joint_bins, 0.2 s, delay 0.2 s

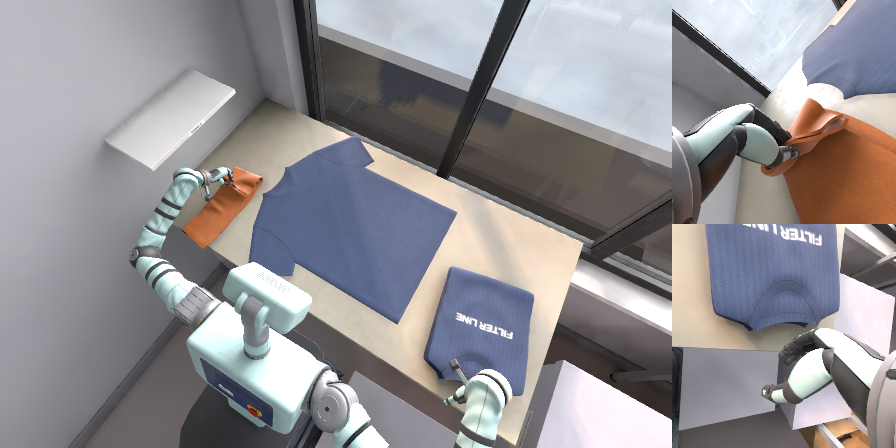R joints -57 80 94 115 158 -141 104, 272 -502 131, -50 34 -80, 55 -59 -59, 43, tips 13 12 104, 18 67 105, 3 67 105. L joints 15 79 25 95 102 -70 15, 568 512 60, 22 -3 -97, -96 14 -22, 1, tips 13 -30 105, 18 -44 106, 4 -43 104. Torso joints 90. Base. Camera 140 -255 1151, 38 25 -89, 50 -87 -3

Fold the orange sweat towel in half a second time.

128 128 128 128 128 128 128 133 128 128 128 128 128 128 128 128 128 111 116 150 140 130 125 124 0 128 128 128 128 128 128 128 128 128 128 128 128 128
